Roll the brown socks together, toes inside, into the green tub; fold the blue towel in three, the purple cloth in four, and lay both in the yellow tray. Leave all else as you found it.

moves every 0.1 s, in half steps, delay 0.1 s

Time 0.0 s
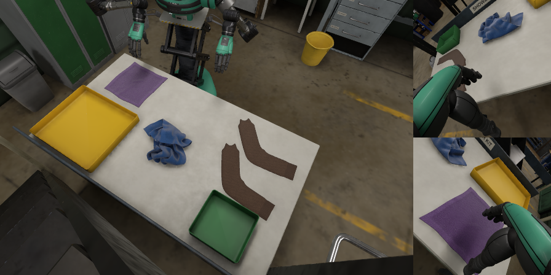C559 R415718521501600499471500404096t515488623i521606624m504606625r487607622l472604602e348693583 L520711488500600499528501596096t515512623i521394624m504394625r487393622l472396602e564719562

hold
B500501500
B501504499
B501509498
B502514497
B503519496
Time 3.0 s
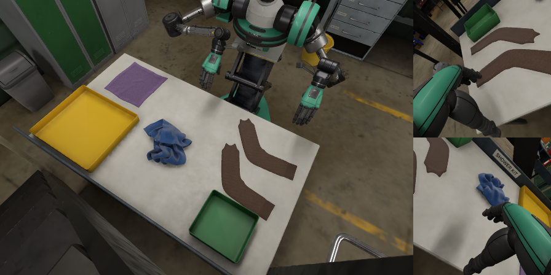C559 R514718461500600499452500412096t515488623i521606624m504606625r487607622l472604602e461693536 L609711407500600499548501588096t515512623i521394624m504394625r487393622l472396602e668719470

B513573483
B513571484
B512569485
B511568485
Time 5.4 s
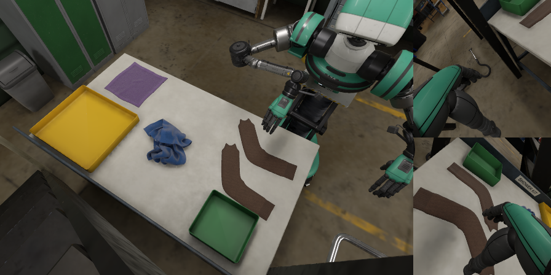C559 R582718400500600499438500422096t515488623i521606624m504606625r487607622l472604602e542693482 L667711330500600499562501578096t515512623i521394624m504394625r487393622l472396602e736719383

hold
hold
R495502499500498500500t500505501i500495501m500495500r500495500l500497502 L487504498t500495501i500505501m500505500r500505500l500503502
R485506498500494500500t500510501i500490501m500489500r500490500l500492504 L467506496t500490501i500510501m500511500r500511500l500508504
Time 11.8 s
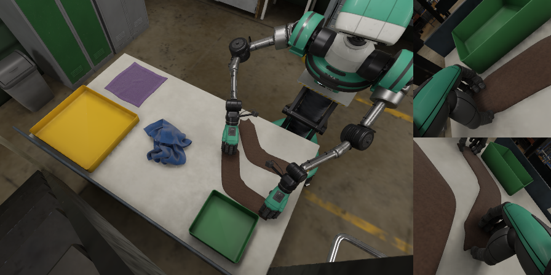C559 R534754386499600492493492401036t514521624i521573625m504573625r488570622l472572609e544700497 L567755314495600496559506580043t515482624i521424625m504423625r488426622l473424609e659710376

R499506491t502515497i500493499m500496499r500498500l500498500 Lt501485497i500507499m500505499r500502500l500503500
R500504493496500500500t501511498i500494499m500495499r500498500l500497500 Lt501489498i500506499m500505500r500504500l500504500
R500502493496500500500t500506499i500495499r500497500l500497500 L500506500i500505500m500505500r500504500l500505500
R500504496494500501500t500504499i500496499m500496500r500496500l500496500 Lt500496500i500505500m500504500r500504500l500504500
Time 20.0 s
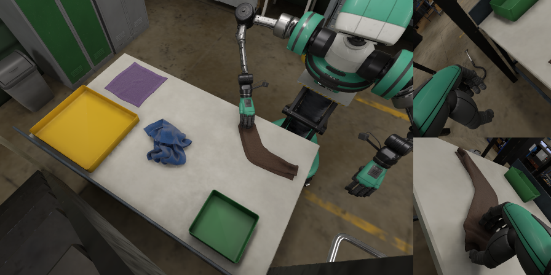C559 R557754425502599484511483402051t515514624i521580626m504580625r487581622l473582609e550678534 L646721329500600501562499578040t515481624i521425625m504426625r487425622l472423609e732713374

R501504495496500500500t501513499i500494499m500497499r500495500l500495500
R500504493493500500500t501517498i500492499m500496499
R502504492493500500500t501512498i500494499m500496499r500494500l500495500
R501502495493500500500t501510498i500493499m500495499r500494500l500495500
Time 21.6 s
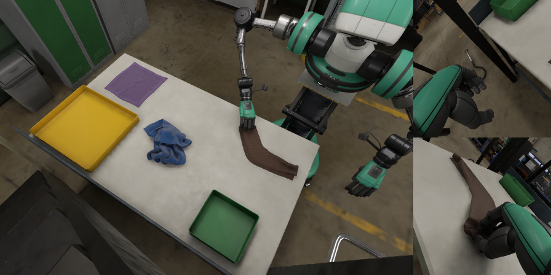C559 R558755419503596473511473404005t517542621i521560624m504563624r487562622l473563609e550681532 L646721329500600501562499578040t515481624i521425625m504426625r487425622l472423609e732713374

hold
R500504500i500496499l500499500
Rt500505499m500498500l500499500
Rr500499500l500499500
Ri500495499l500499500
R500506500t500505498m500498499r500498500l500498500
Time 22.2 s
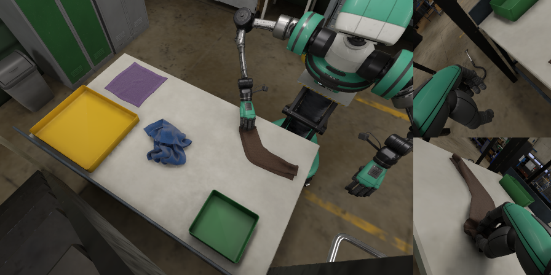C559 R558755418503596473511473404002t517543621i521560624m504560624r487558622l472559609e549682532 L646721329500600501562499578040t515481624i521425625m504426625r487425622l472423609e732713374

Rm501497499
Ri499494498
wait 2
R499494498507500500500
R500488496519502500500
R500472488532502502500
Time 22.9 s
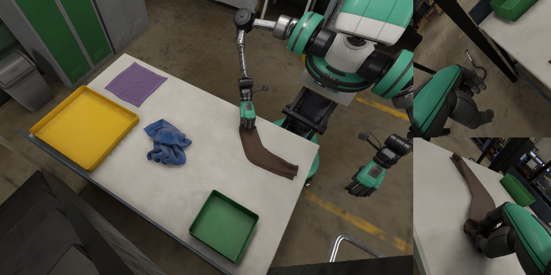C559 R558755418502597476511476404002t517543621i520559624m505559624r487557622l472559609e549682531 L646721329500600501562499578040t515481624i521425625m504426625r487425622l472423609e732713374

R502460480544500504500
R504456475552500506500t500506498
R503460470557500506500
R502472464557500506500
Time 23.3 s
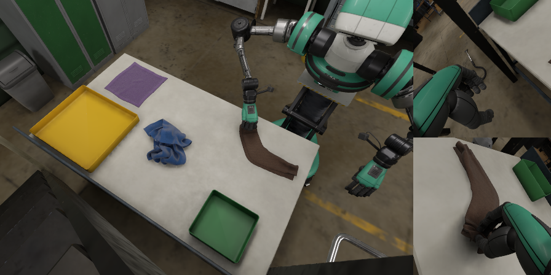C559 R558748416500600507510507401001t517542621i520559624m505559624r487557622l472559609e546689522 L646721329500600501562499578040t515481624i521425625m504426625r487425622l472423609e732713374

R505484457557500506500
R505500450553500508500t500507498
R506514448546500507500l500499500
R506524455531500505500i500494499r500499499
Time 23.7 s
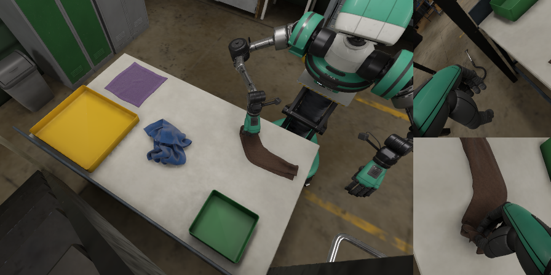C559 R559745408496590544509544411001t516542622i520559624m505558624r487557622l472559609e543698495 L646721329501600501562499578040t515481624i521425625m504426625r487425622l472423609e732713374

R506524466515498502500
R502516485t500500499i500498499m499502500r500503500l500504500
R501506497498500501500t499489501i500507500m499508501r500510501l499511500
R499498503496500500500t499481502i500512500m500512501r500515500l500510500
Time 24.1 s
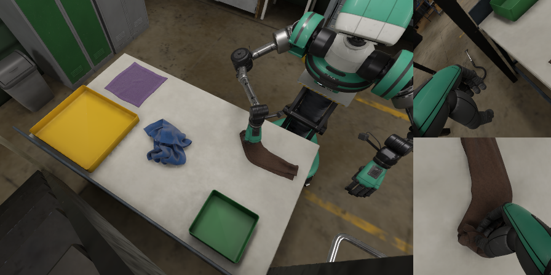C559 R559749402495584553509554416002t516541622i521559624m504559624r487558622l472560609e546700480 L646721329500600501562499578040t515481624i521425625m504426625r487425622l472423609e732713374

R499494503495500499500t499481502i500513501m500511501l499512500
R500494500490500499500t499488502i500508501l501508500
R501496497485500498500r500503500
R503496489473500497500t500499500l501502500
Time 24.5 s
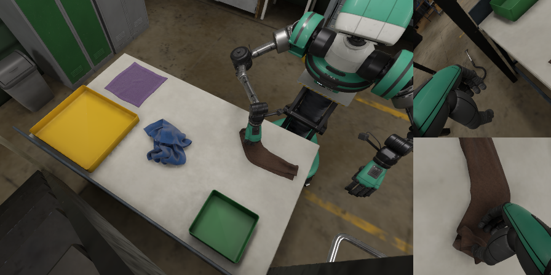C559 R560748402495587549509549413034t515522624i521572625m504571625r487571621l472573609e545700482 L646721329500600501562499578040t515481624i521425625m504426625r487425622l472423609e732713374

R502496480463500496500e494498548
R501492478455500494500i500499500
R500482484450502495500
R499466503448502494500
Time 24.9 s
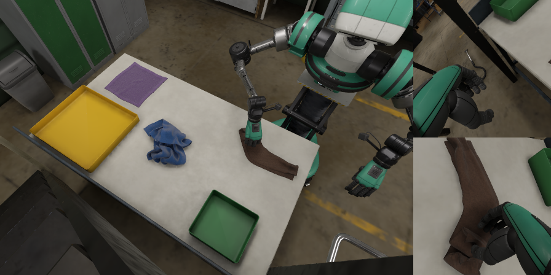C559 R560747398498597524511524403034t515522624i521571625m504572625r487572621l473574609e544700491 L646721329500600501562499578040t515481624i521425625m504426625r487425622l472423609e732713374

R496450525448500494500
R495450550449500493500
R494458564453500495500
R494472557463500496500
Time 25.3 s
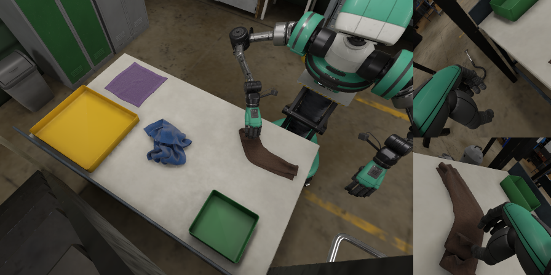C559 R559738402502599487510487401034t515522624i521571625m504572625r487572621l473574609e545695513 L646721329500600501562499578040t515481624i521425625m504426625r487425622l472423609e732713374

R497482541476500495500
R498494520489500497500
hold
R498502501
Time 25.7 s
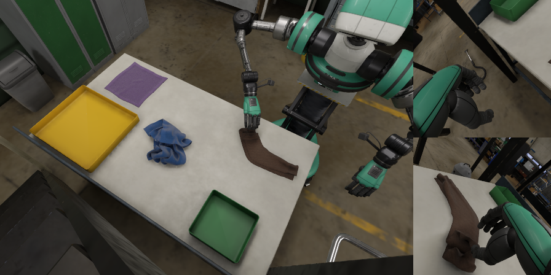C559 R559735409503596472510472405034t515522624i521571625m504572625r487572621l473574609e548683528 L646721329500600501562499578040t515481624i521425625m504426625r487425622l472423609e732713374

hold
hold
R501504502
R502526511
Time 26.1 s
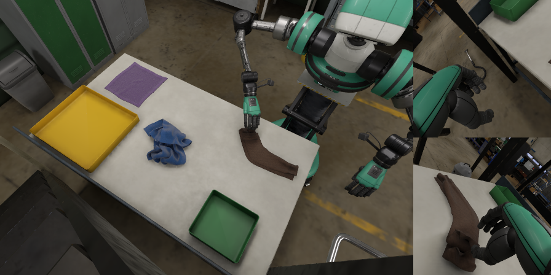C559 R559735409503596473510472404034t515522624i521571625m504572625r487572621l473574609e548683529 L646721329500600501562499578040t515481624i521425625m504426625r487425622l472423609e732713374

R502550522503502501500
R503560528503504501500
R505558527503504501500
R504552519
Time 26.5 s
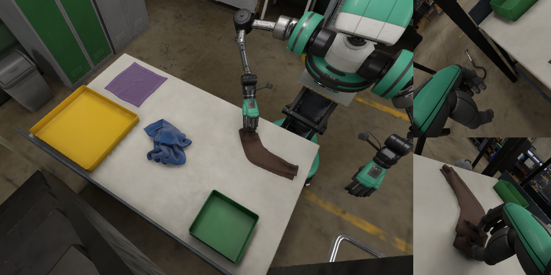C559 R559745413502596474508474404034t515522624i521571625m504572625r487572621l473574609e549683530 L646721329500600501562499578040t515481624i521425625m504426625r487425622l472423609e732713374

R501538509
R499522503
R500506500
R500502500
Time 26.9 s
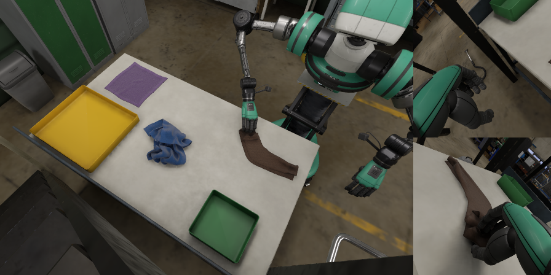C559 R559752415502597474508474404034t515522624i521571625m504572625r487572621l473574609e549684530 L646721329500600501562499578040t515481624i521425625m504426625r487425622l472423609e732713374

R502502499
R502504499
R501504497t500502500i500497500m500498500r500497500l500498500
R500504496499500498500i500498500m500499500r500494500l500494500
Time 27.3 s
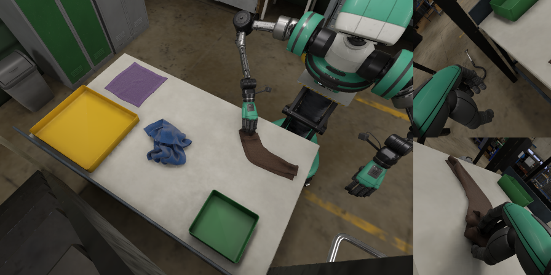C559 R560752415502597474508474404034t515522624i521571625m504572625r487572621l473574609e549685530 L646721329500600501562499578040t515481624i521425625m504426625r487425622l472423609e732713374

R500502496497500499500t501507499i500496499m500499500
R500498496t500503500i500497500m500496500r500497500l500497500
R501496495497500499500t500503500i500495500r500496500l500496500
R500496493t499502500m500496500
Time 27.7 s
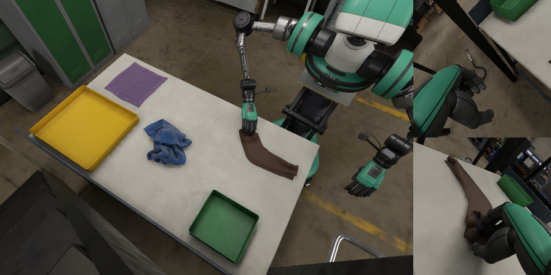C559 R560753414502596473508473404026t515527624i521567625m504569625r487566621l473569609e549686530 L646721329500600501562499578040t515481624i521425625m504426625r487425622l472423609e732713374

R500498493t500503500i500495500m500496500r500495500l500495500
R500500493i500495500m500496500l500496500
R500502493t500505500i500495500m500496500r500495500l500494500
R500502493t500503500i500495500m500496500
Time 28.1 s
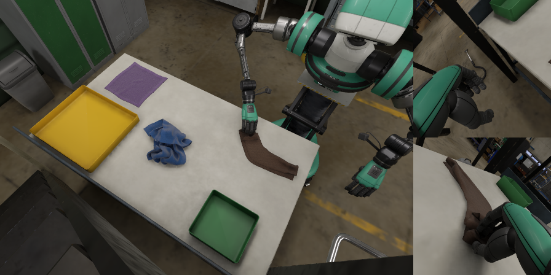C559 R560753412503596472508472404018t515529624i521561625m504564625r487561622l473563609e549687529 L646721329500600501562499578040t515481624i521425625m504426625r487425622l472423609e732713374

R500504493t500503500i500495500m500496500r500495500l500494500
R501504495t500503500i500495500m500496500r500495500l500494500
R501506497t500503500i500495500m500495500r500495500l500494500
R502506499t500504500i500494500m500496500r500495500l500494500
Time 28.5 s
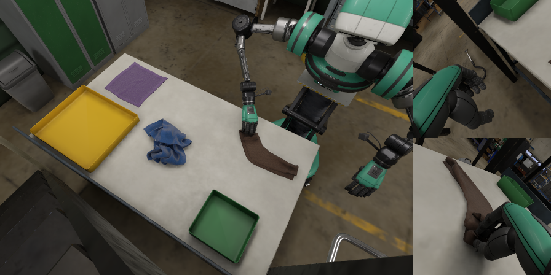C559 R560753411503596472508472404009t515533624i521555626m504559625r487555622l472556610e549689528 L646721329500600501562499578040t515481624i521425625m504426625r487425622l472423609e732713374

R502506499t500504500i500494499m500495500r500495500l500494500
R499506498t500504500i500493498m500495500r500495500
Rt500504500m500495500r500495500
Rt500505500m500495500
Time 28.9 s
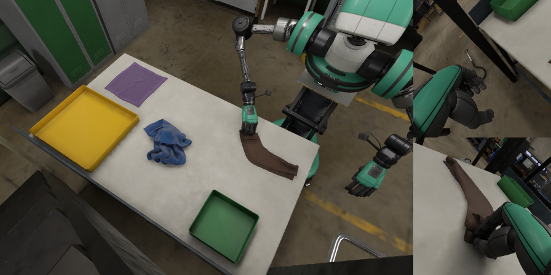C559 R560754411503596472508472404001t515536624i521552626m504553625r487550622l472550610e549689527 L646721329500600501562499578040t515481624i521425625m504426625r487425622l472423609e732713374

R500506500t500501500i500498500m500495500
Rt500503499m500499499
Rt501509497i499493498m500497498
Rt501516495i499490496m500496497
Rt502518494i499488496
Rm501495498
R500504500
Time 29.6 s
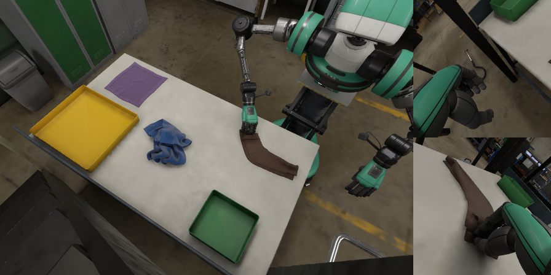C559 R560754411503596472508472404000t515538624i522552626m504550625r487547622l472549610e549690527 L646721329500600501562499578040t515481624i521425625m504426625r487425622l472423609e732713374

hold
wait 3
R501496497508500502500
R501490495520500502500
R502480487532500502500
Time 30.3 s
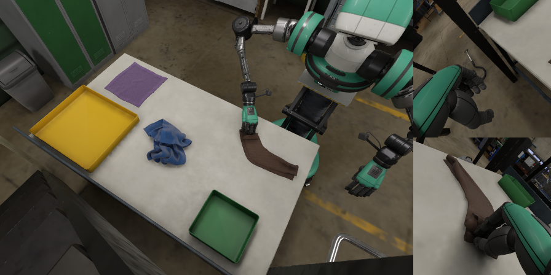C559 R560754411502597476508476403000t516538625i522552626m504550625r487547622l472549610e549690527 L646721329500600501562499578040t515481624i521425625m504426625r487425622l472423609e732713374

R501470483544500504500t501518494
R502466476551498504500
R503470470556498504500
R505478465559500505500
